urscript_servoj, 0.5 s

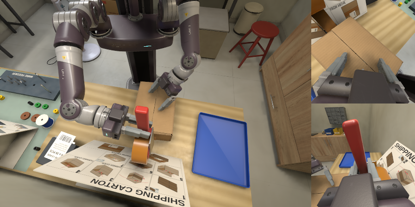R joints -5 67 -6 56 -92 -67 56, 672 75 258, 24 95 -21, 97 -21 15, 26. L joints 8 -2 73 66 -123 -47 64, 484 111 123, 27 -58 -77, -91 -41 0, 94. Torso joints 646. Base. Camera 813 103 680, -48 0 -88, 3 100 -1
servoj([-0.0935, 1.1680, -0.1002, 0.9740, -1.6095, -1.1775, 0.9848]) # right
rq_move(184) # right
servoj([0.1407, -0.0409, 1.2684, 1.1566, -2.1422, -0.8177, 1.1189]) # left
rq_move(1) # left
set_torso([0.646])
set_base([0.000, 0.000, 0.0000])

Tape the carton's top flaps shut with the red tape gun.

servoj([-0.1045, 1.1691, -0.0817, 0.9921, -1.5854, -1.1621, 0.9478]) # right
rq_move(255) # right
servoj([0.1421, -0.0358, 1.2732, 1.1548, -2.1411, -0.8111, 1.1138]) # left
rq_move(0) # left
set_base([0.000, 0.000, 0.0002])
